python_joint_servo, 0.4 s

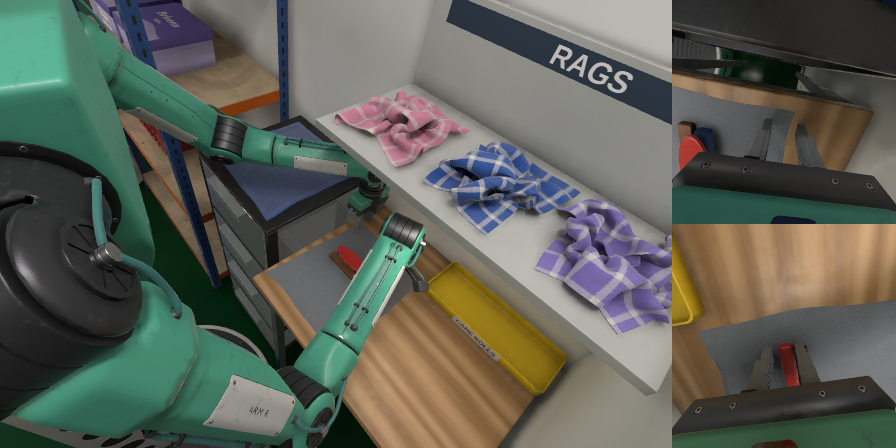R joints 23 11 -31 87 21 -101 -70, 562 -134 837, 0 0 -100, -98 -19 0, 30. L joints 39 7 -45 66 31 -92 -42, 636 75 829, -1 0 -100, 98 20 -1, 32. Torso joints 791. Base. Camera 188 -430 1575, 38 54 -76, 87 -48 9
right.servo_j([0.396, 0.187, -0.544, 1.523, 0.359, -1.763, -1.227])
right.gripper.move(0.030)
left.servo_j([0.675, 0.127, -0.794, 1.153, 0.542, -1.598, -0.735])
left.gripper.move(0.032)
torso.move(0.791)
base.move(0.000, 0.000, 0.000)

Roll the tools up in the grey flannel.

right.servo_j([0.502, 0.160, -0.538, 1.393, 0.378, -1.749, -1.263])
left.servo_j([0.679, 0.119, -0.796, 1.132, 0.539, -1.585, -0.739])
left.gripper.move(0.033)
